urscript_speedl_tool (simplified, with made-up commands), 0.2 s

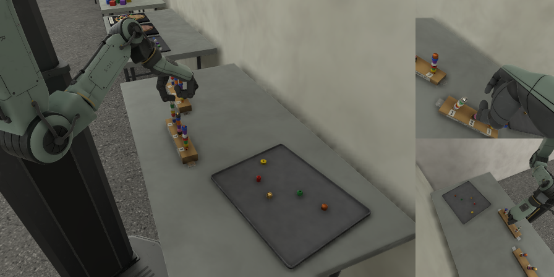R -106 453 794, 0 100 0, 96 0 29, 10, tips 22 36 129, 23 77 130, 8 53 89, -13 48 79. Base. Camera 594, -2 61 79, 100 3 0

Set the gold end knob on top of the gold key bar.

speedl(in_tool([-0.212, 0.089, 0.001, 0.01, -0.04, -0.12]), a=5)
rq_move(233)
set_thumb([0.000, 0.000, 0.000])
set_index([0.000, 0.000, 0.000])
set_middle([0.000, 0.000, 0.000])
set_ring([0.000, 0.000, 0.000])
set_base([0.000, 0.000, 0.00])
